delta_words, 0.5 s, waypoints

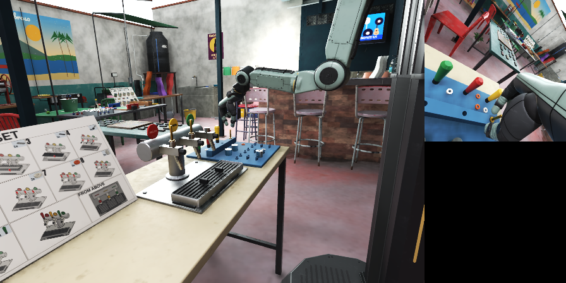R 76 226 1211, 10 99 14, -62 -5 78, 10, tips 20 35 149, 21 76 150, 8 52 90, -14 48 80. Base. Camera 1149, -1 25 97, 100 4 0

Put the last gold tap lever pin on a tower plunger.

R right 7 down 17 away 80 tipnear 2 ccw 1 tipright 2 open 1t500500500i500499500m500500499r500500500 B500500500
